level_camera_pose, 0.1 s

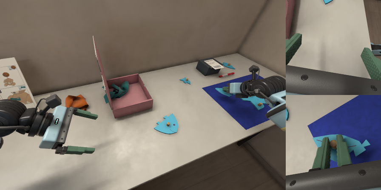R 455 431 466, 0 70 71, 100 0 0, 13. L -170 366 184, 75 64 15, 18 1 -98, 110. Base. Head 0 46. Camera 509, 0 72 70, 100 0 0
R614608367500570571600500500013 L458592296575564515518501402110 B500500500 E500500

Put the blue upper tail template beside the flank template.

R623609372511570571599500485000
